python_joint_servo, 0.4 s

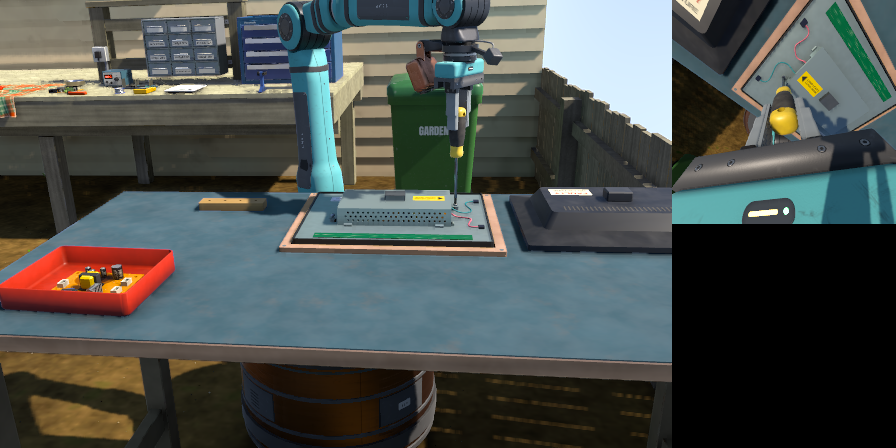R joints -43 -12 102 0 90 167, 411 321 1051, 0 0 -100, 82 -57 0, 31. Base. Camera 1706 240 1296, -93 -12 -33, -12 99 -4
arm.servo_j([-0.745, -0.202, 1.774, -0.004, 1.565, 2.916])
arm.gripper.move(0.031)
base.move(0.000, 0.000, 0.000)

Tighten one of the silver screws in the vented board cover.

arm.servo_j([-0.746, -0.200, 1.762, -0.006, 1.581, 2.560])
arm.gripper.move(0.000)
